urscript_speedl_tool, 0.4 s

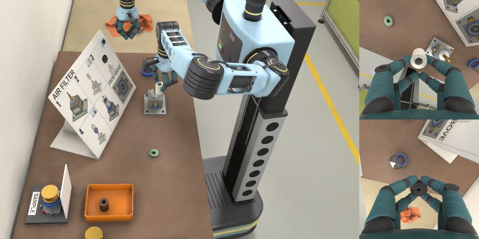R -145 904 1362, 0 100 0, -94 0 -34, 4, tips 20 -10 128, 19 11 129, -19 9 128, -19 -11 129. L 18 902 1054, 1 100 -1, -51 1 86, 24, tips 19 19 131, 19 -21 131, -19 -7 127, -19 7 128. Base. Camera 1109, 6 72 70, 100 -8 0

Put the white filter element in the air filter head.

speedl(in_tool([-0.001, 0.000, 0.000, 0.00, 0.00, 0.00]), a=5) # right
rq_move(255) # right
set_thumb([0.000, 0.000, 0.000]) # right
set_index([0.000, 0.000, 0.000]) # right
set_middle([0.000, 0.000, 0.000]) # right
set_ring([0.000, 0.000, 0.000]) # right
speedl(in_tool([-0.070, 0.174, 0.049, 0.00, 0.00, 0.00]), a=5) # left
rq_move(236) # left
set_thumb([0.000, 0.000, 0.000]) # left
set_index([0.000, 0.000, 0.000]) # left
set_middle([0.000, -0.001, -0.002]) # left
set_ring([0.000, 0.000, 0.000]) # left
set_base([0.000, 0.000, 0.000])
